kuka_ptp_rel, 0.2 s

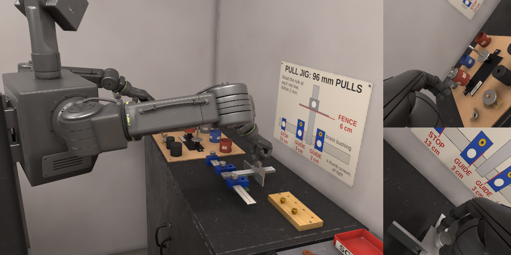R joints 101 30 -119 83 64 -59 84, 649 -173 90, -1 -1 -100, 95 -31 -1, 4, tips 4 27 105, 22 49 105, 6 38 58, -8 34 53, -17 34 47. L joints 99 90 -104 118 61 -37 18, 513 380 160, 32 12 -94, -90 36 -26, 53, tips 12 -6 104, 20 -72 105, 5 -72 106, -8 -34 56, -18 -33 50. Torso joints 769. Base. Camera -132 -866 561, 55 77 -33, 81 -58 2

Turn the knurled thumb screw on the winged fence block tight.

R: PTP_REL {A1 0.01, A2 0.03, A3 0.00, A4 0.05, A5 -0.02, A6 -0.01, A7 0.02}
R: GRIP(0.0)
R: SET_thumb({thumb_x 3.1, thumb_y 0.4, thumb_z -1.1})
R: SET_index({index_x -2.2, index_y 0.8, index_z 0.1})
